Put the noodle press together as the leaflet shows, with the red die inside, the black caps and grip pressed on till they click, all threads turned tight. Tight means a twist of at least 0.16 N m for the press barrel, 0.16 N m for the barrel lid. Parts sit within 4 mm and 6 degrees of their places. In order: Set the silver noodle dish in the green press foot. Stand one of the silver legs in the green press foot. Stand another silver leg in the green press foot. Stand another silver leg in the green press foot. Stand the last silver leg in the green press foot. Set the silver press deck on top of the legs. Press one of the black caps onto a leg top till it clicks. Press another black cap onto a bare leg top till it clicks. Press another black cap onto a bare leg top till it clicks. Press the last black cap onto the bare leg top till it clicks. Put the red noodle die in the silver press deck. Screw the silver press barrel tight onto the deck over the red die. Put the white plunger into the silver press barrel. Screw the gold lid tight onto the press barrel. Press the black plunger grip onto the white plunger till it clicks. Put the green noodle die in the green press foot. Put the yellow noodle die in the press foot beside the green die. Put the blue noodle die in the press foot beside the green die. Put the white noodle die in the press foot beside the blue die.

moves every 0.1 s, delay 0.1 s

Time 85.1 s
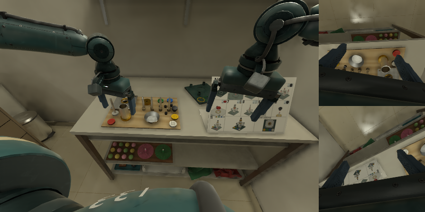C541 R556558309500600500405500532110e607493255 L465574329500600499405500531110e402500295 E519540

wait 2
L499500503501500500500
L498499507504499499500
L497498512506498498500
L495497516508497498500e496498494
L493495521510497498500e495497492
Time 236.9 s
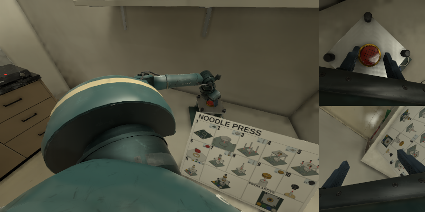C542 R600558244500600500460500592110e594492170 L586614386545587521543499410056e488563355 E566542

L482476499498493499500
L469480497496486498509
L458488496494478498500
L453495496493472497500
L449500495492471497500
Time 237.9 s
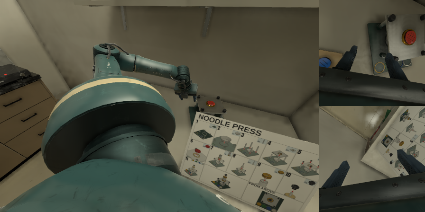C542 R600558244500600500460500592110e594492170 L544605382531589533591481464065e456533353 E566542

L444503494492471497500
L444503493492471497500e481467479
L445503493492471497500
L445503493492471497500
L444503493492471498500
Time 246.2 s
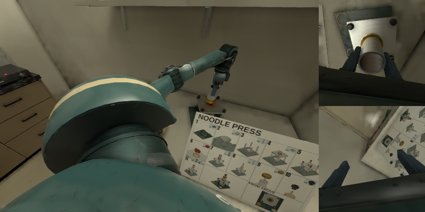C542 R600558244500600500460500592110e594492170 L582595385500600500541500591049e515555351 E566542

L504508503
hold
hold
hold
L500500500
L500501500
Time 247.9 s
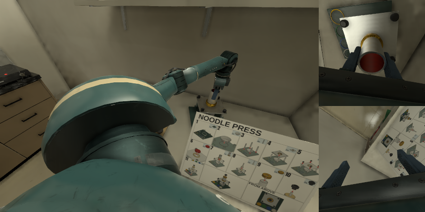C542 R600558244500600500460500592110e594492170 L585602385500600500541500591049e519556349 E566542

L500503500500544500500
L500503500500555500500
L500503500500556500500
L501503500500556500500
L501503500500557500500
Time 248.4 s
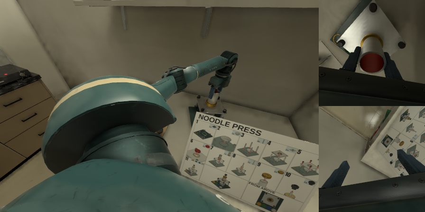C542 R600558244500600500460500592110e595492170 L585602385500600500592500539049e519555350 E566542

L501503500500557500500
L501503500500557500500
L501503500500557500500
L501503500500556500500
L501503500500556500500
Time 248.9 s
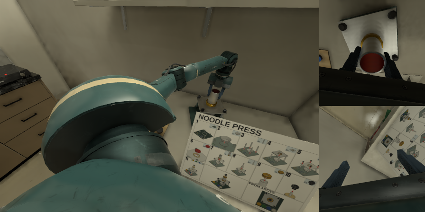C542 R600558244500600500460500592110e595492170 L585602385500600500580500440049e519553350 E566542

L501503500500557500500
L501503499500557500500
L501503499500557500500
L501503499500557500500
L501503500500557500500
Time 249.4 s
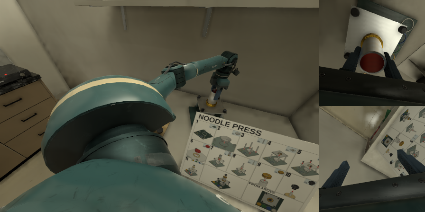C542 R600558244500600500460500592110e595492170 L584602385499600500490500401049e518551351 E566542

L502503499500557500500
L502503499500557500500
L501503499500557500500
L501503499500557500500
L501503499500556500500
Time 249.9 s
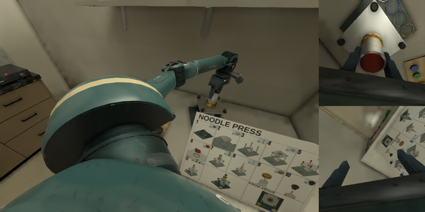C542 R600558244500600500460500592110e595492170 L584602386499600500409499459049e518550351 E566542

L501503499501557500500
L501503499501557500500
L501503499500553500500
L501503499500533500500
L501503499500513500500
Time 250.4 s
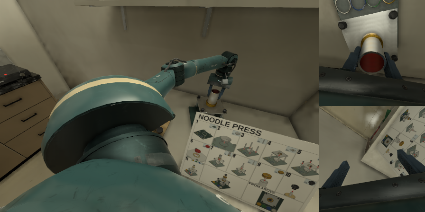C542 R600558244500600500460500592110e595492170 L585602386500600501417499556049e517549352 E566542

hold
hold
L500499500
hold
hold
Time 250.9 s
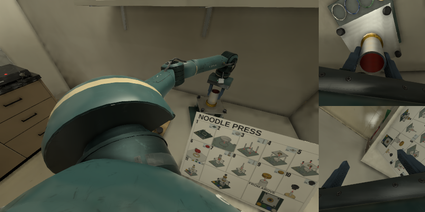C542 R600558244500600500460500592110e594492170 L584602385500600501424500565049e517549352 E566542

hold
L500500500500500500511
hold
hold
hold
L500501500500498500500
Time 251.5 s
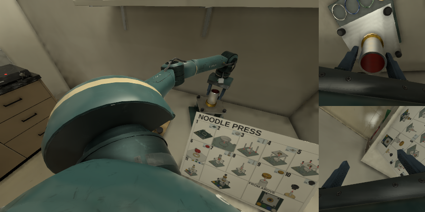C542 R600558244500600500460500592110e594492170 L584602385500600501424500565060e517549352 E566542

L500502500500482500500
L501503499500462500500
L500502499500450500500
L500501500500447500500
L500500500500447500500
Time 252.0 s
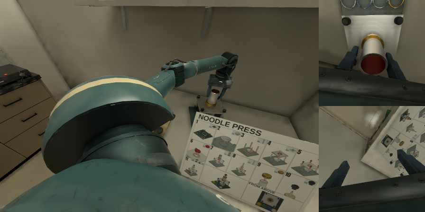C542 R600558244500600500460500592110e594492170 L585603385500600501403500523060e517550352 E566542

L500501500500447500500
L500501500500446500500
L500500500500447500500
L500500500500447500500
L499500500500447500500
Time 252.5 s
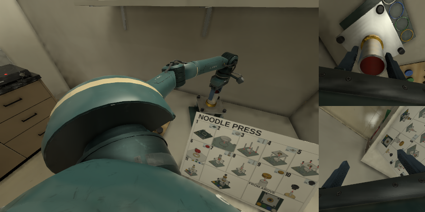C542 R600558244500600500460500592110e594492170 L585603385499600501428500431060e518550351 E566542

L500500500500447500500
L500500500500447500500
L500500500500446500500
L500500500500446500500
L500500500500447500500
